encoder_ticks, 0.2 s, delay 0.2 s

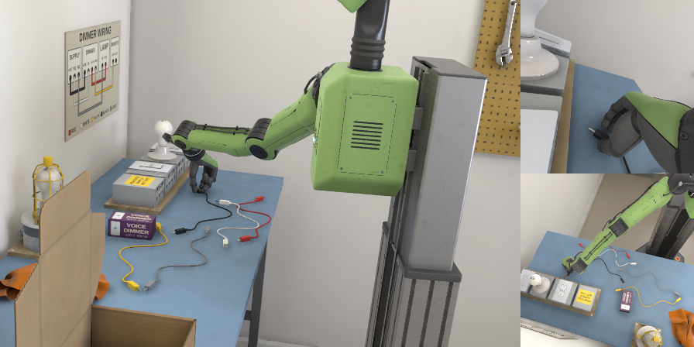R joints 32 46 42 -85 102, 407 -685 19, 8 -7 -99, -63 -78 0, 22, tips 15 28 124, 24 65 125, 6 65 125, -10 40 66. Torso joints 703. Base. Camera 263 1314 701, -2 -95 -30, -100 -1 9
2408,2570,2523,1085,3209,22,15,28,124,24,65,125,6,65,125,-10,40,66,703,0,0,2048

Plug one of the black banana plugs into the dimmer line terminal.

2417,2565,2492,1113,3210,22,15,28,124,24,65,125,6,65,126,-10,40,66,703,0,0,2048
